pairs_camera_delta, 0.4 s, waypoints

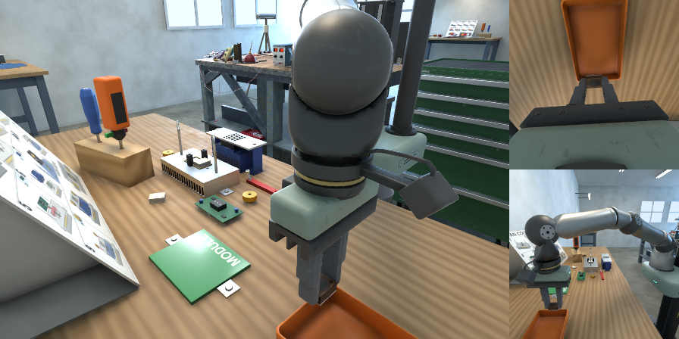R 71 120 340, 2 91 42, -73 30 -61, 29. Base. Camera 321, -2 -91 -42

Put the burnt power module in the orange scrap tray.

position x=+0 y=-1 z=+1 rotation rx=-0.2 ry=+0.3 rz=+0.1 grip=-29 | base forward=+0 left=+47 turn_left=+0.1
